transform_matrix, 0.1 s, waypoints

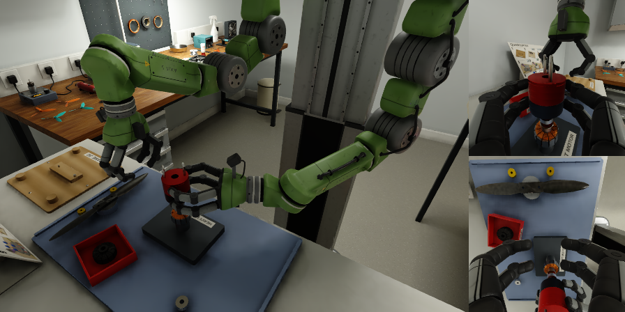R 483 -267 160, 0 1 -100, -100 -2 0, 40, tips 18 -28 130, 18 28 131, -18 28 131, -18 -28 131. L 468 -147 156, 51 -86 0, -86 -51 0, 50, tips 19 32 146, 18 -34 146, -18 -34 146, -18 33 145. Base. Camera 784 212 549, -69 -46 -56, -56 83 0
right matrix: 0.024 -1.000 0.003 0.483 -1.000 -0.024 0.008 -0.267 -0.008 -0.003 -1.000 0.160; gripper: 0.040; thumb: 0.018 -0.028 0.130; index: 0.018 0.028 0.131; middle: -0.018 0.028 0.131; ring: -0.018 -0.028 0.131
left matrix: -0.003 -0.858 0.514 0.468 -0.004 -0.514 -0.858 -0.147 1.000 -0.005 -0.002 0.156; gripper: 0.050; thumb: 0.019 0.032 0.146; index: 0.018 -0.034 0.146; middle: -0.018 -0.034 0.146; ring: -0.018 0.033 0.145
base: 0.000 0.000 0.000

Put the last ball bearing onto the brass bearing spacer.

right matrix: 0.024 -1.000 0.003 0.482 -1.000 -0.024 0.008 -0.268 -0.008 -0.003 -1.000 0.160; gripper: 0.039
left matrix: -0.002 -0.858 0.514 0.468 -0.004 -0.514 -0.858 -0.147 1.000 -0.004 -0.002 0.124; gripper: 0.036; thumb: 0.019 -0.008 0.127; index: 0.018 0.022 0.115; middle: -0.018 0.022 0.115; ring: -0.018 -0.022 0.115
base: 0.000 0.001 0.000
